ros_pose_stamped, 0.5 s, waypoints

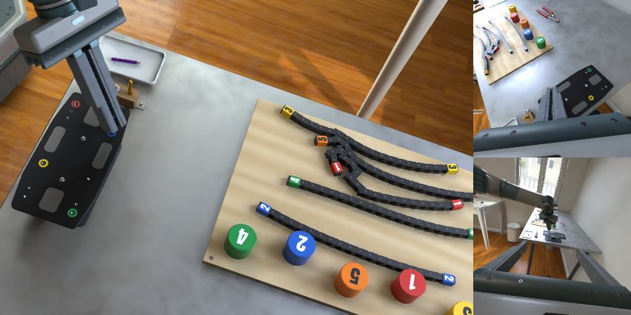R 597 -64 242, 65 70 -30, 75 -65 12, 128. L 903 296 80, 50 28 -82, 48 -88 0, 4. Camera 1411 152 839, -45 32 -83, 31 93 19
right_pose: {position: {x: 0.5965, y: -0.0641, z: 0.2424}, orientation: {x: -0.719, y: -0.366, z: -0.556, w: 0.201}}
right_gripper: {position: 0.1280}
left_pose: {position: {x: 0.9028, y: 0.2962, z: 0.0799}, orientation: {x: -0.924, y: -0.237, z: -0.289, w: 0.076}}
left_gripper: {position: 0.0044}

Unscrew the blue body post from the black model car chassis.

right_pose: {position: {x: 0.5962, y: -0.0645, z: 0.2426}, orientation: {x: -0.718, y: -0.366, z: -0.556, w: 0.202}}
left_pose: {position: {x: 0.9038, y: 0.2946, z: 0.0844}, orientation: {x: -0.860, y: -0.411, z: -0.271, w: 0.131}}
left_gripper: {position: 0.0000}
